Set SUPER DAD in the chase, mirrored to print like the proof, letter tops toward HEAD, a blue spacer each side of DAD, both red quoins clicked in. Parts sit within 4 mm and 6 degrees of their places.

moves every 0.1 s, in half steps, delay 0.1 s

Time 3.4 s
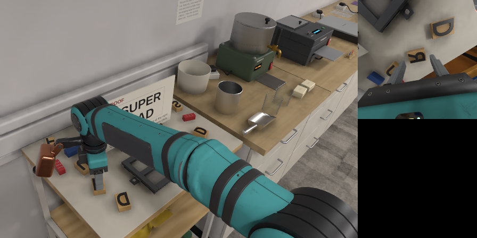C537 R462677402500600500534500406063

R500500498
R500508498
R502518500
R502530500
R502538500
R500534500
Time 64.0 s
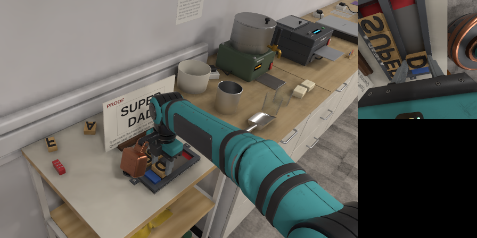C537 R508679419500600500573500432050

R496508496
R498510496
R500512496
R498512496
R498510496
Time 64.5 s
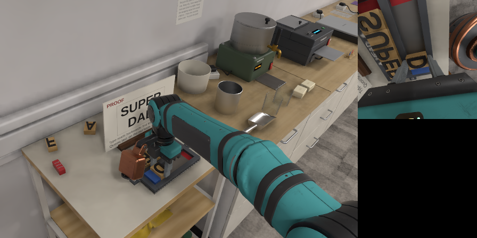C537 R507681418500600500573500432050

hold
R500502496
hold
hold
hold
R500498498498500502510
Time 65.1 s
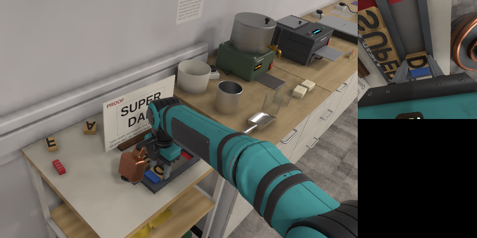C537 R507683418500600500573500432050

R500498498498500502508
hold
hold
R500496498
R500486498
R500472498
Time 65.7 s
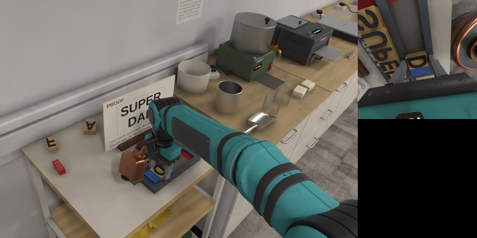C537 R507683418499600499573500432058

R498446500502506500500
R490422505502516498500
R475396516502540498500
R460378527500566498505
R447364538500590498500
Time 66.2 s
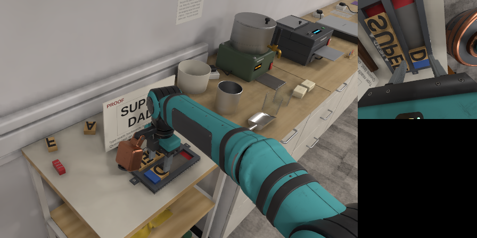C537 R505672419500600500567500426058

R437358544502604498500
R431358547502614498500
R429368549502618498500
R427386549500620496500
R427406551500622496500
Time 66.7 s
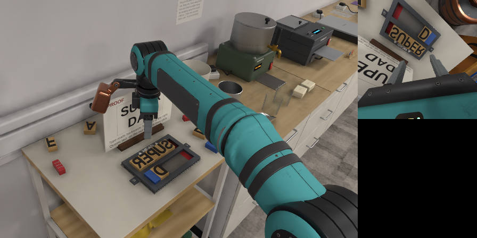C537 R493645428501600500503500400063

R425426551500624496500
R426440553500626496500
R424456553498626498500
R424470553498626498500
R424482553498626498500
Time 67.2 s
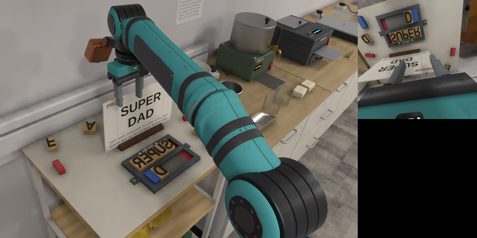C537 R478630439503600497426500433063

R423492551498626498500
R423498551498624500500
R425508551496624500500
R427528551496620502500
R431556549496616502500
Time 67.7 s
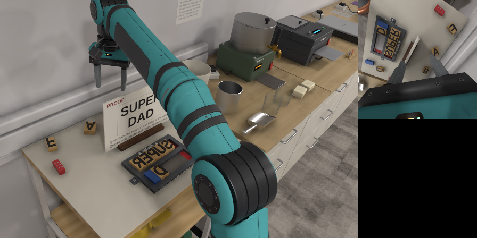C537 R463628450499600494401500514063

R435592547498610502500
R437620544498606502500
R439640542498602502500
R441646540498598502500
R447646538498590502500
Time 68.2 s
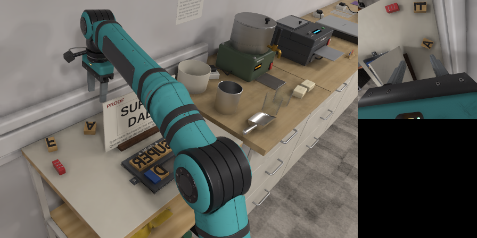C537 R450646461493600495440500580063

R454638531500578502500
R467616522500558502500
R479590514500536502500
R490554505500518502500
R496528500
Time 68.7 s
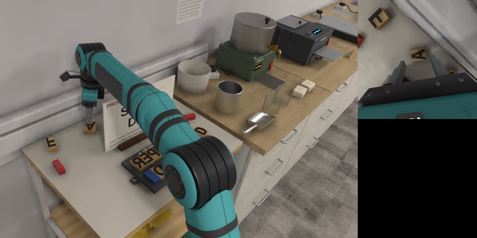C537 R441673467490600498486500599063

hold
hold
hold
hold
R502508498
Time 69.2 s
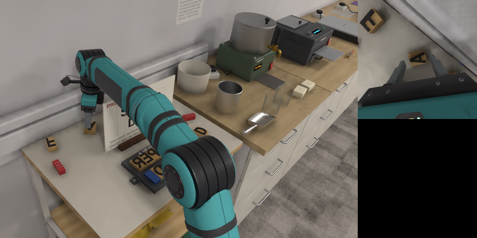C537 R441677467490599499489500599063

R502518498
R502532498
R502538500
R500532500
R500520498502500500460
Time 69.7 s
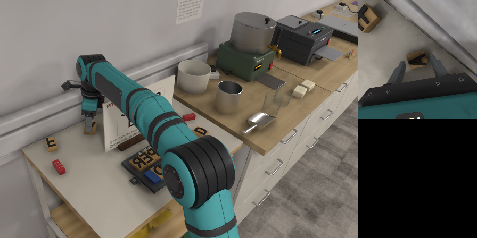C537 R441682468490599499489500599063

R500508498502500500460
R500500498502500500460
R502498498500500500490
R502496498500500500490
R502488498500500500490
R500476498
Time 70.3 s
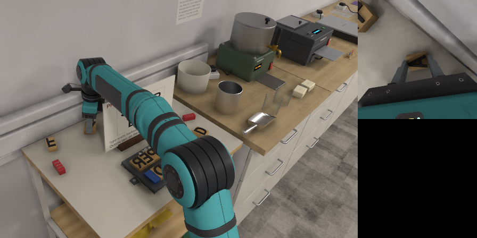C537 R441684468490599499489500599050

R500450498
R502422496500496500500
R509392491500486500500
R517370487500474500500
R531354480500454500500
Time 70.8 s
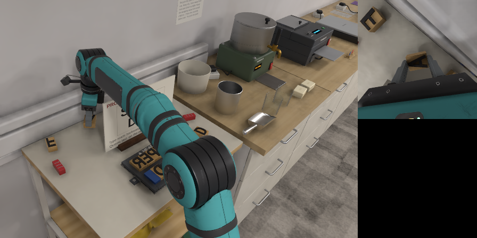C537 R441674467490599499487500599050

R544348473500436500500
R558348466500416500500
R567352461500402500500
R573356457500392500500
R577362455500386500500
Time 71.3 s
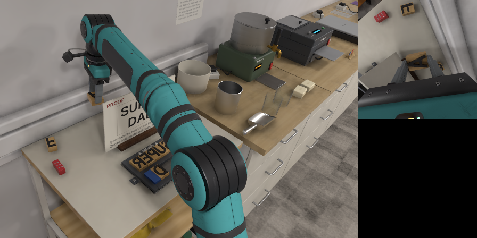C537 R450645462491599495444500583050

R579384452500382500500
R581412452500380498500
R583446452500378498500
R583470452500376498500
R583490452500376500500
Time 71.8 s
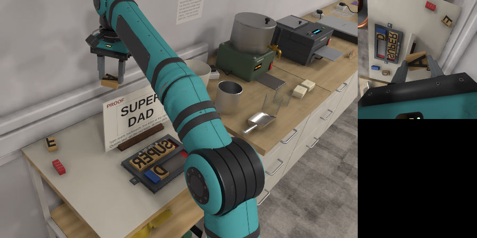C537 R466623453499600490401500516050

R583502452500376500500
R583516450500376500500
R583530450500376500500
R583544450500376500500
R585556452500376498500
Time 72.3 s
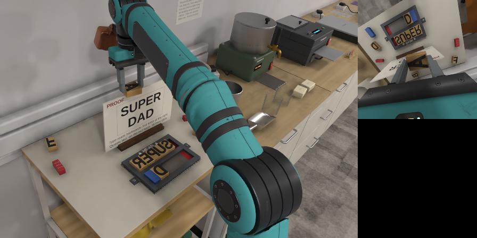C537 R482625444507600493425500434050

R583566452500378498500
R581578454500380498500
R577596455500384500500
R573614457500390500500
R571630459500396500500
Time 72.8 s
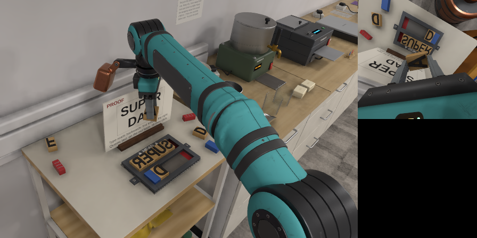C537 R499639435511599500500501400050

R567638461500402500500
R560638466500412500500
R552630468500424500500
R537608477500446500500
R521584485500466498500
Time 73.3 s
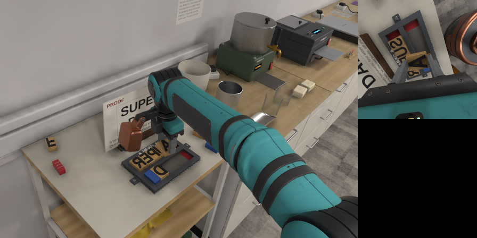C537 R512667428508599507562501421050

R511554491
R506530496
R502512498500498500500
hold
hold
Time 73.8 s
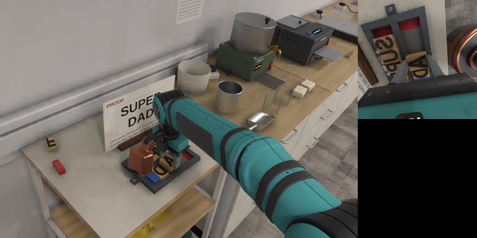C537 R514679426508599508573500432050

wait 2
R500498496
R500500496498500502500
R498504494
R498508496
R498512496
R498512496
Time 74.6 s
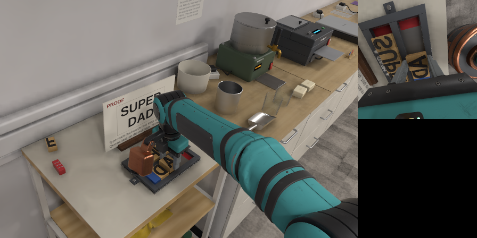C537 R514680426507600507573500432050

R498512494
R498510496
R500506496
hold
hold
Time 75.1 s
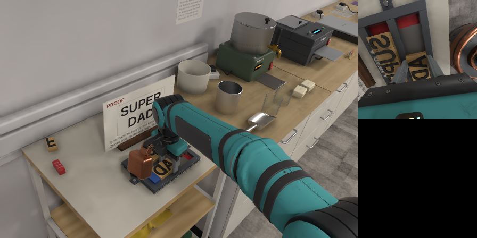C537 R514683426507600507573500432050

hold
R500498498500500500510
R500498498500500500508
hold
hold
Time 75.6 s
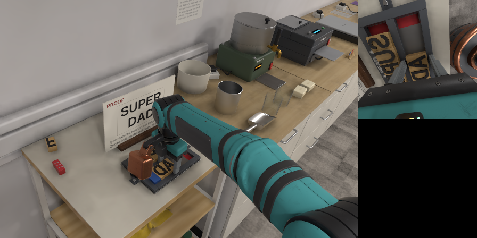C537 R514683425506600507573500432058

R500494498
R500486498
R502472500
R507452508500498500500
R515436521500496502500
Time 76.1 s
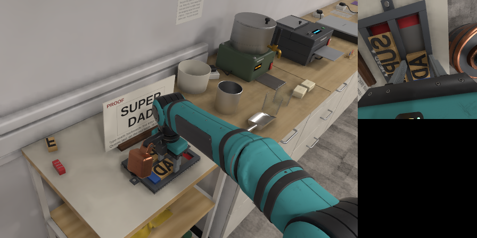C537 R514680426506600507573500432058

R534434552498492502500
R554442586496488504505
R572458615494484504500
R584474635494482504500
R590488642494480504500
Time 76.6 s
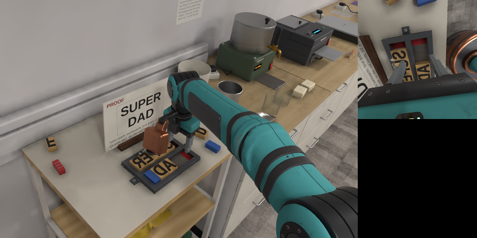C537 R523669440503600505578500437063

R590502644494480502500
R586518638496480502500
R579530623496482502500
R559538592498486502500
R538538559
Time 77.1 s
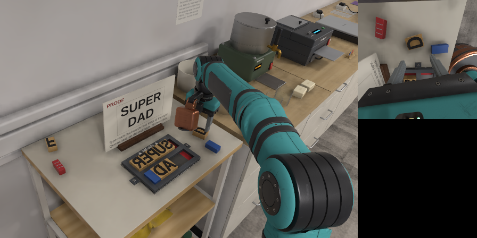C537 R540672467500600500586500449063

R520528529500496500500
R509516511
hold
hold
hold
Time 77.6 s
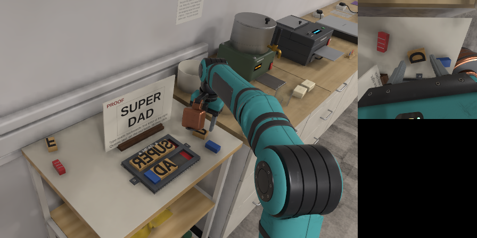C537 R544677473500600500587500451063

hold
R498508498
R498518498500498500500
R498532498
R498540498
R500534498
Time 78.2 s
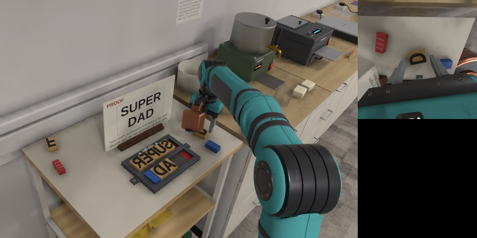C537 R543680473500600500587500451063

R500522496502500500460
R500508496502500500460
R500500496502500500460
R500500498500500500490
R500498498500500500490
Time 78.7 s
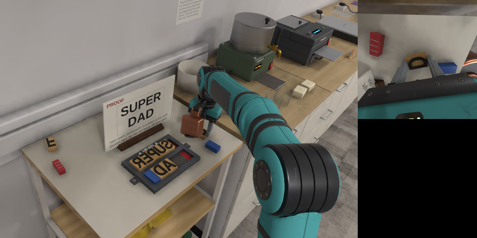C537 R543684473500600500588500452050

R500490498500500500490
R500476498
R500450496500504500500
R497426492500512500500
R491404483500534500500
R486392471500560500500
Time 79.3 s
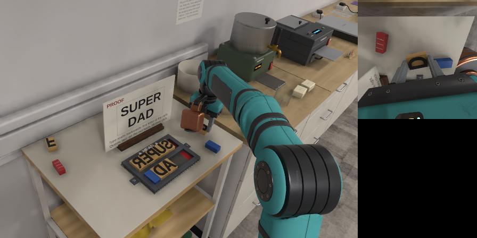C537 R543677473500600500586500448050

R479386461500586500500
R475384452500606500500
R472388448500618500500
R472392446500624500500
R472408444500624500500
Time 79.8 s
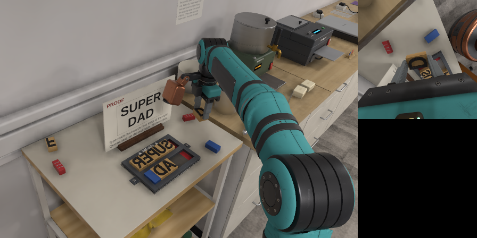C537 R539655465500600500536500407050

R472428444500624500500
R472454444502624500500
R472476446502626500500
R470494446502626502500
R470506444500626502500
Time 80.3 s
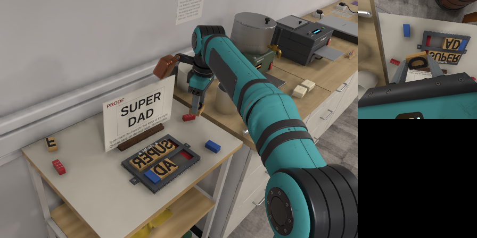C537 R533644455501600500452500412050

R470518444500624502500
R472532444500624500500
R470552444500624500500
R472568446500626500500
R472586446500626500500
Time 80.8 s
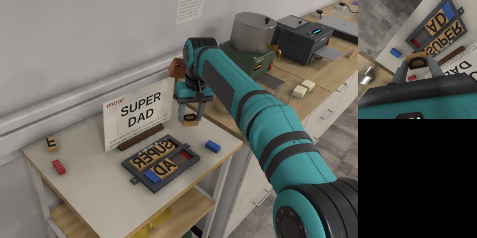C537 R527650444500600500402500481050

R472598446500624500500
R472604450500614500500
R477602456500598500500
R484590467500570500500
R490574479500542500500
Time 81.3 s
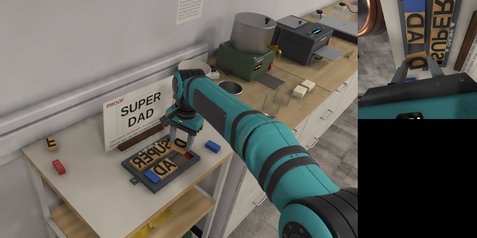C537 R521670435500600500418500557050

R495550488500522500500
R498528494
R500512496
hold
hold
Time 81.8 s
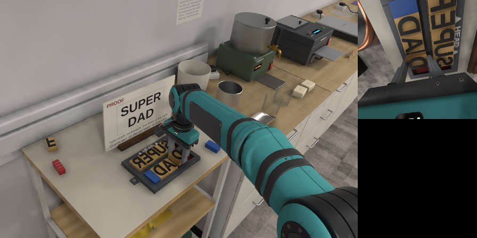C537 R520679433500600500427500568050

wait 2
R498498496
R496500494502500498500
R495502492
R496506494
R498510494
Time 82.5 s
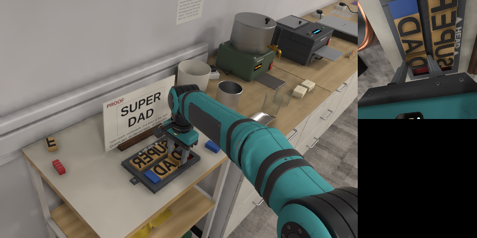C537 R520680433500600501427500568050

R498512496
R498512494
R498510496
R498506496
hold
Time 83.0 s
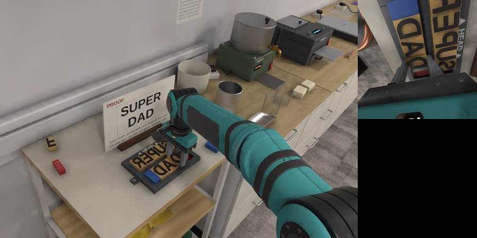C537 R520682432501600501427500568050

hold
hold
R500498498500500500510
R500498498500500500508
hold
hold
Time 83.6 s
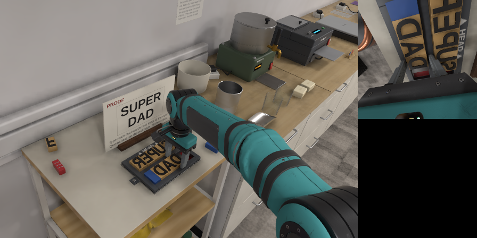C537 R519683432501600501427500568058

R500496496
R500486496
R502472498
R508452503
R523436514
R553434534500496500500
